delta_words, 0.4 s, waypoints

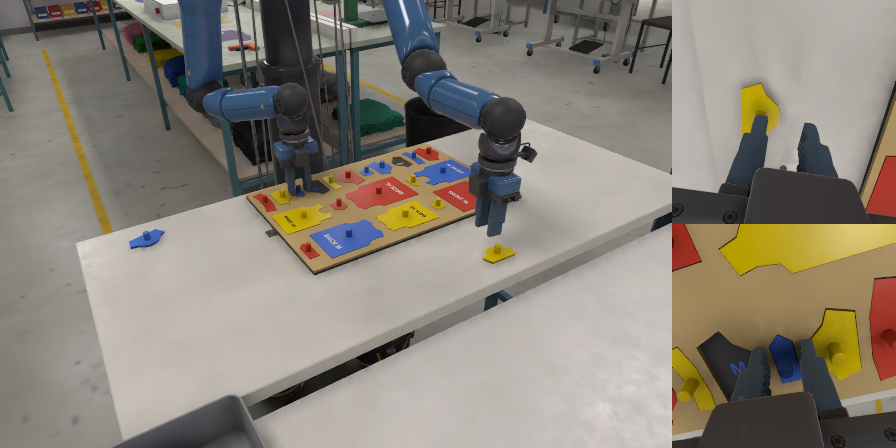R -117 603 1133, 0 100 0, -91 0 -41, 29. L 281 568 880, 0 100 0, -37 0 93, 30. Base. Camera 630, -2 53 85, 100 4 0

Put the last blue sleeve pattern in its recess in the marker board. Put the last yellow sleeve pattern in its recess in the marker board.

R up 9 away 1 tipaway 0 open 1 L right 5 near 5 tipaway 0 B500500500
